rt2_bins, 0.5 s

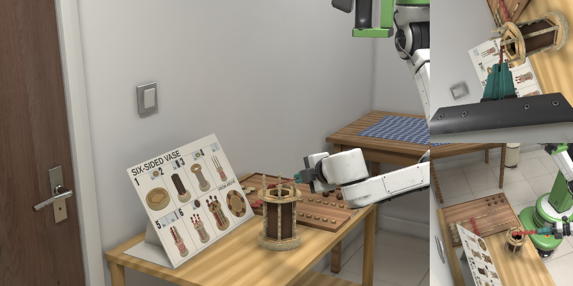R 545 385 238, 72 -55 -42, -33 25 -91, 3. Base. Camera 29 1780 774, 47 -84 -28, -88 -48 -3

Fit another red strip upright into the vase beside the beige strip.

0 133 112 164 156 183 158 246 128 128 128
